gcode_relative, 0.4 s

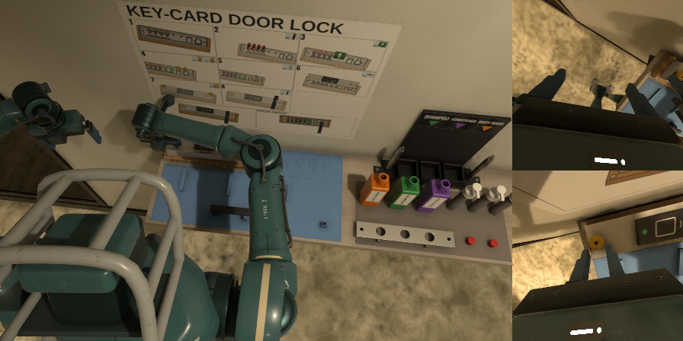R 500 103 73, 25 -1 -97, 0 -100 1, 29. L 427 324 161, 9 2 -100, 25 -97 0, 110. Base. Camera -27 -214 1034, 44 5 -90, 12 -99 0

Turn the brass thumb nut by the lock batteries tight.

T1 G91 G1 X36.6 Y-1.4 Z0.5
